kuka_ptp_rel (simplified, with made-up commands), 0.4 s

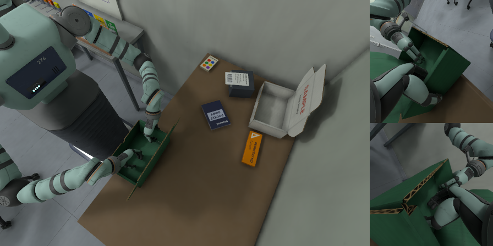R joints 50 35 -36 97 88 -73 -34, 539 -55 796, 37 9 -92, -7 100 6, 27, tips 12 20 104, 17 59 105, 4 60 106. L joints 50 30 -27 97 87 -97 -15, 539 86 805, 24 12 -96, -7 99 10, 23, tips 12 -19 104, 17 -54 104, 3 -55 105. Torso joints 178. Base. Camera 806 -107 1574, -22 37 -90, 85 53 1

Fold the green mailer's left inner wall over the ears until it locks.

R: PTP_REL {A1 -0.14, A2 0.07, A3 0.05, A4 0.08, A5 0.04, A6 0.07, A7 -0.12}
R: GRIP(31.1)
R: SET_thumb({thumb_x 0.6, thumb_y -1.3, thumb_z 0.8})
L: PTP_REL {A1 -2.09, A2 -0.55, A3 3.59, A4 -0.55, A5 3.06, A6 1.36, A7 -4.41}
L: GRIP(0.0)
L: SET_thumb({thumb_x 1.5, thumb_y -12.1, thumb_z -6.5})
L: SET_index({index_x 0.0, index_y 7.5, index_z -3.5})
L: SET_middle({middle_x 0.1, middle_y 4.0, middle_z -2.0})
